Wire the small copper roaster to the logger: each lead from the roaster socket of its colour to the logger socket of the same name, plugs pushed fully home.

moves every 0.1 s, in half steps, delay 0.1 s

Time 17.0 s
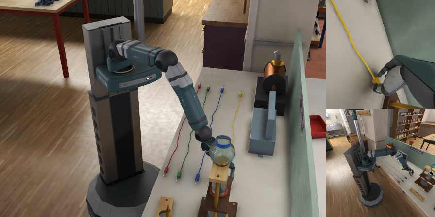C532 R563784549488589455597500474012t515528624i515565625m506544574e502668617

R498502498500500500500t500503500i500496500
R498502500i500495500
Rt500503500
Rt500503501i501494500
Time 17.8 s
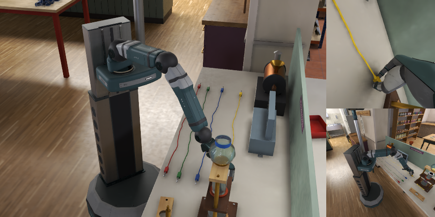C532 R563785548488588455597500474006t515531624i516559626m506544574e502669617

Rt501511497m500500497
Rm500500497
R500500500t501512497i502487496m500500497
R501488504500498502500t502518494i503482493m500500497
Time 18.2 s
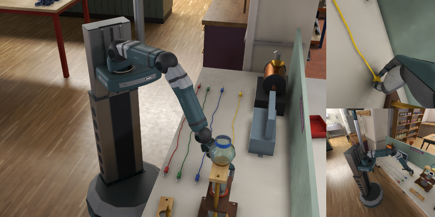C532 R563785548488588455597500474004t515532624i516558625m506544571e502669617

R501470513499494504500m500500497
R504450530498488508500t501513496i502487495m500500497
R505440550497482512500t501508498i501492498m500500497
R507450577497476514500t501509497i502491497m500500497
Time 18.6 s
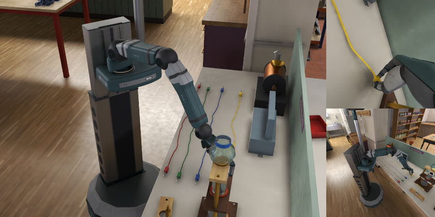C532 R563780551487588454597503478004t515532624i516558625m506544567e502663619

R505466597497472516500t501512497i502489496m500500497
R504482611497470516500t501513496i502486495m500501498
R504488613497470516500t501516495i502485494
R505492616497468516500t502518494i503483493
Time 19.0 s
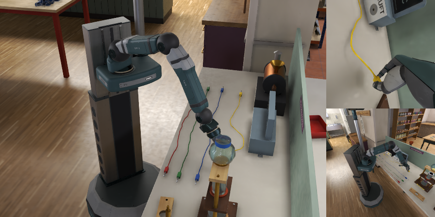C532 R564772570488585449599512497004t515532624i516558625m506544564e505649627

R507494616497468516500t502519493i503481492
R507494616497466514500i503482493
R509496615495464513500
R514498612495464513500
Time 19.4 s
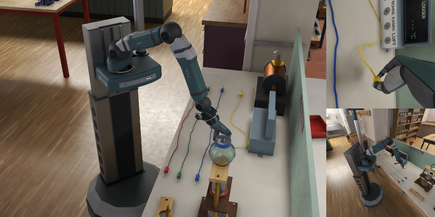C532 R565770593492582444595523520004t515533624i516557625m506545563e508641637

R518500611495464513500
R521502609495464513500
R522502605495464511500t502515496i503484494m500500499
R524504604495464511500t502517495i503482493
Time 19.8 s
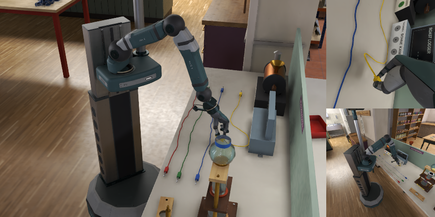C532 R569770616500579439584532543004t515533624i516558626m506545563e512637648

R528506603493464511500t502515495i503484494
R533508602494464509500t502510497i502490496
R535510600494464509500t501508498i501491497
R536510598494462509500
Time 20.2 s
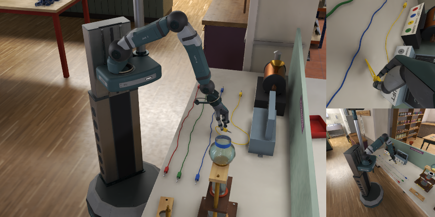C532 R575771636511577437568540561004t515533624i516558626m506545562e516637660

R537510600494462509500t501509497i501490497
R539510601494464509500t501509498i501491498
R539512601494464509500t502511497i502489497
R546514596492464508500t502512496i502487495
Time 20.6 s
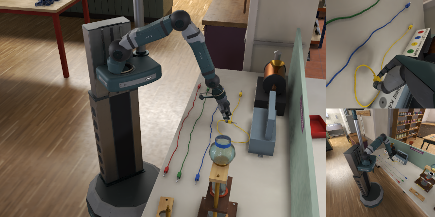C532 R583773656523575438546548575004t515532624i516558626m506545562e520640671

R553516583492466508500t502514495i503485494
R563518547494476507500t502516494i503483493
R565518510495488503500t502518494i503482493
R553510493498496502500t502519494
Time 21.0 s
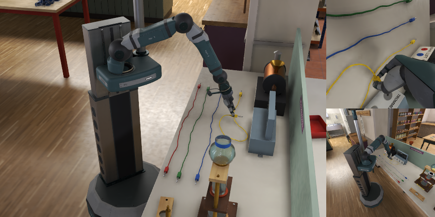C532 R594776672532573440525554580004t516532624i516558626m506545562e524648679

R534502493
R517498498
Rt502516495i503484494
Rt501510497i502489496
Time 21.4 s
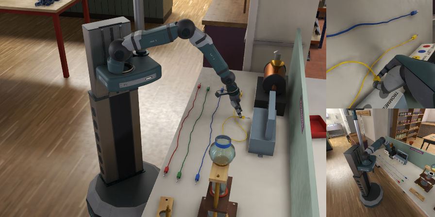C532 R603778671532573440523555580004t516533624i516558626m506545562e526654679

Rt501508498i501491497
R500500500
R509500498500500498500
R515500495499498496500
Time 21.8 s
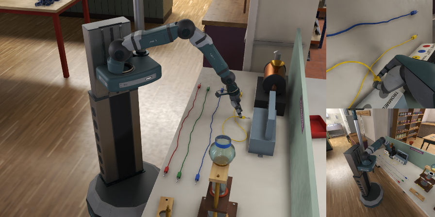C532 R603778671533573440523555580005t516532624i516558626m506545562e526654679

R520500494
R520500494
R513498497
hold
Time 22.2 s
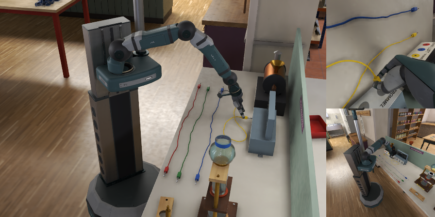C532 R607778670534572440524555580005t515532624i516558626m506545562e526657679

hold
hold
R507500497t502511497i502489497m500500501
R513498495t502518494i503483493
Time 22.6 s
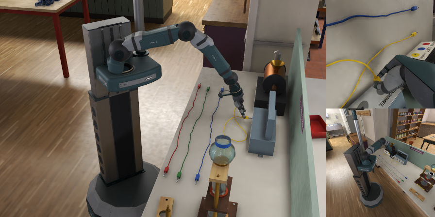C532 R607778670534572440524555580005t515532624i516558626m506545562e527657678

R518498492500500500500t502521493i503480492
R525496491t502525490i504476489
R525498491t503529487i506472486
R527496490t504533484i507468483
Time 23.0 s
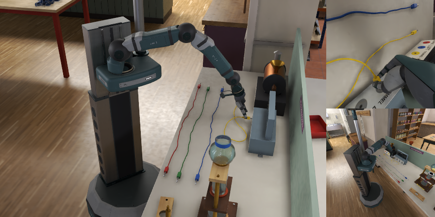C532 R610778669534572440523556580004t516533624i516557625m507545563e527659678

R531496489t503536481i507465479
R533496489t502538479i508461475
R523498489500500498500t503540478i509459473
hold
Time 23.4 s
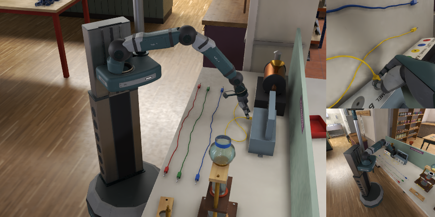C532 R613778668533572439523556579002t519534624i516558625m507545563e528662678

R514498493
hold
R512498492t502537480i508461476m500500499
R507498495t500531485i506467481
R503500497t500525490i505473487
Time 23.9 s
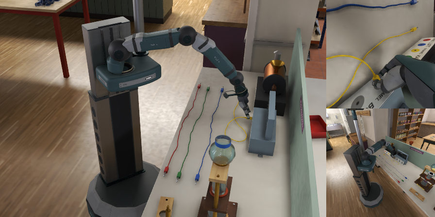C532 R613777668533572439523556579002t519534623i517558625m507545563e528662678

R498500502t499520493i503478490
R493500503500498498500t499517494i503480492
Rt499515495i502482493
R494502501t500514496i500484494
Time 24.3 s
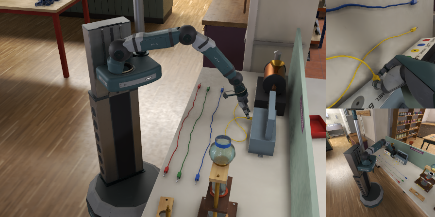C532 R613777668534572439524556580003t518533624i519558626m507545562e528661678

Rt501510497i502487496
Rt501511496i502487495
Rt501509497i502490496
R498498502t500503499i500496499
Rt500499500i500501500
Rt500497500i500503500
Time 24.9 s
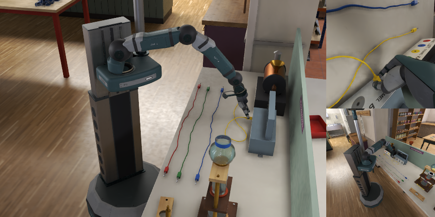C532 R613778668535572439523556580005t516532624i516559626m507545562e528661678

R497496503t500495500i500505500
R494490509t500492500i500510499m500499505
R487480513502502498500t499494501i499508500m500499504
R470468516505506495500t499498501i499505500m500499508
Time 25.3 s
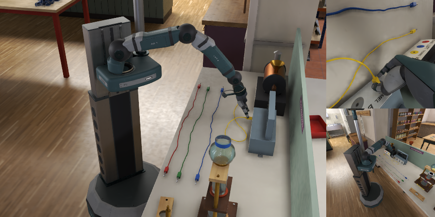C532 R612776670535572440523556580014t516526624i516566625m507544564e527660678

R453460508506512491500t499501500m500500506
R443464471508522492500i500499500m500500503
R439476433508530492500m500500502
R440484411510534492500m500500502
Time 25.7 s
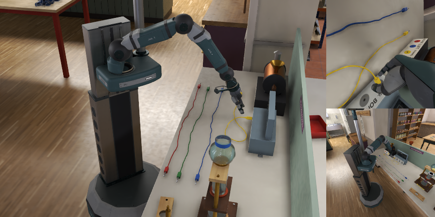C532 R602769667532573439536550579016t515526624i515569626m507544570e523647678

R441486405508536490500
R442486403508536490500m500500502
R442490403508536490500m500500502
R442492403508536490500
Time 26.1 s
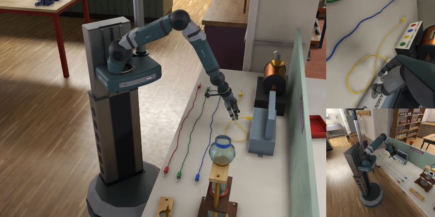C532 R589766648522575437558542570015t515526624i515568626m507544572e518639668

R441496405508536490500
R441500405507536489500
R443502405507536489500
R443504405507536489500
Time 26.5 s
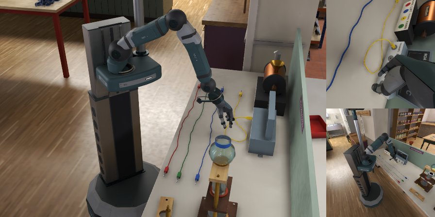C532 R577766629511577437578533554015t515526624i515568626m507543574e514635658

R443506407507536489500
R445508408505536489500
R442512409505536489500
R443512407505536487500
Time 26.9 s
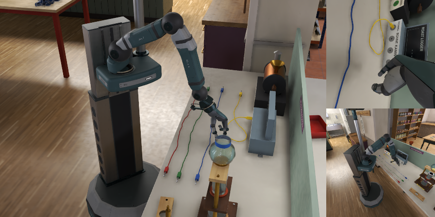C532 R565767611501580439592523533015t515526624i515568626m507543574e510635647

R443512407505536487500
R442514409503536486500
R442516409503534486500
R441516407503534486500
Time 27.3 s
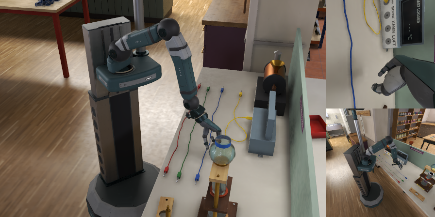C532 R553770593494582443599513509015t515526624i515568626m507543574e505638636

R440518409503534486500
R447516417503532486500
R452514428503528488500
R465510445500520492500
